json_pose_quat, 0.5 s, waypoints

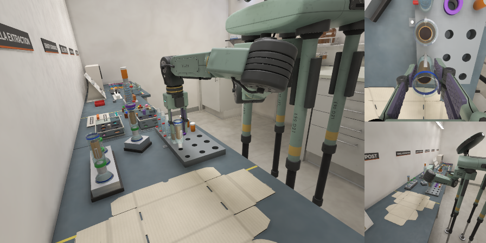R 514 -77 903, 0 0 -100, -100 0 0, 35. Base. Camera 758 586 1200, -34 -87 -36, -91 40 -8
{"arm": {"position": [0.514, -0.077, 0.903], "rotation": [0.001, -0.708, 0.707, -0.001], "gripper": 0.035}, "base": [0.000, 0.000, 0.000]}

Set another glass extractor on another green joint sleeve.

{"arm": {"position": [0.569, -0.082, 0.990], "rotation": [0.000, -0.707, 0.707, 0.000], "gripper": 0.032}}
